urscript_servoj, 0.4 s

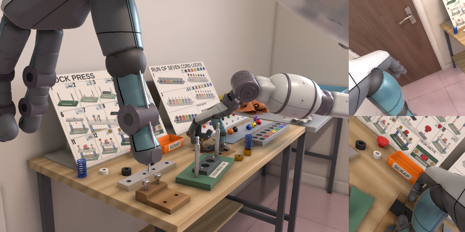R joints 86 62 -46 107 53 -72 38, 788 -363 11, 0 0 -100, 100 1 0, 27, tips 30 23 135, 25 86 135, 9 54 93. L joints 133 85 -64 123 86 -88 37, 596 429 307, 0 0 -100, -100 0 0, 119, tips 22 14 152, 30 -130 154, 6 -130 154. Torso joints 268. Base. Camera 396 625 387, 45 -86 -24, -88 -47 2
servoj([1.5057, 1.0747, -0.8056, 1.8728, 0.9213, -1.2570, 0.6572]) # right
rq_move(198) # right
set_thumb([0.030, 0.023, 0.135]) # right
set_index([0.025, 0.086, 0.135]) # right
set_middle([0.009, 0.054, 0.093]) # right
servoj([2.3219, 1.4864, -1.1105, 2.1390, 1.4949, -1.5331, 0.6446]) # left
rq_move(0) # left
set_thumb([0.022, 0.014, 0.152]) # left
set_index([0.030, -0.130, 0.154]) # left
set_middle([0.006, -0.130, 0.154]) # left
set_torso([0.268])
set_base([0.000, 0.000, 0.0000])

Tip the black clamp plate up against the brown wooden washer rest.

servoj([1.5100, 1.0677, -0.8055, 1.8475, 0.9226, -1.2475, 0.6395]) # right
rq_move(231) # right
set_thumb([0.017, 0.041, 0.125]) # right
servoj([2.3203, 1.4791, -1.1126, 2.1355, 1.4907, -1.5347, 0.6469]) # left
set_base([0.000, 0.000, -0.0004])
